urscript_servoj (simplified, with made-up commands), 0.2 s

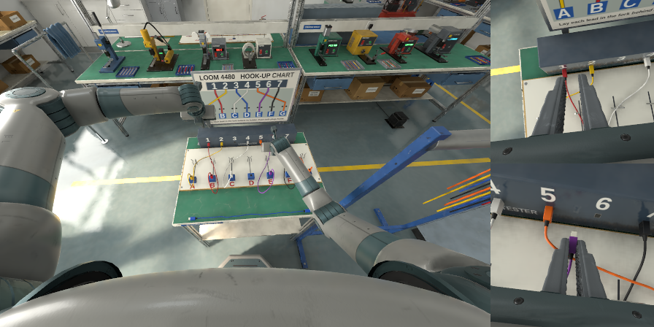R joints 28 10 -29 80 5 -64 25, 767 -143 861, 64 4 -77, 7 -100 1, 11. L joints 85 36 -99 100 53 -70 78, 734 189 1061, 50 4 -87, 7 -100 0, 19. Torso joints 880. Base. Head 0 54. Camera 129 1 1595, 58 0 -82, 0 -100 0
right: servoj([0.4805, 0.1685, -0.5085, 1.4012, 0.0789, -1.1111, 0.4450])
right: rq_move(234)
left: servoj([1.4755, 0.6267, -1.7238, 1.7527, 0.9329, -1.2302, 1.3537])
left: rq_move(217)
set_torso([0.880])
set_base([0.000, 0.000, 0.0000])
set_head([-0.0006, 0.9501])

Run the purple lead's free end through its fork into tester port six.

right: servoj([0.5397, 0.1882, -0.4924, 1.3280, 0.1643, -1.1366, 0.3904])
right: rq_move(255)
set_head([-0.0018, 0.9498])
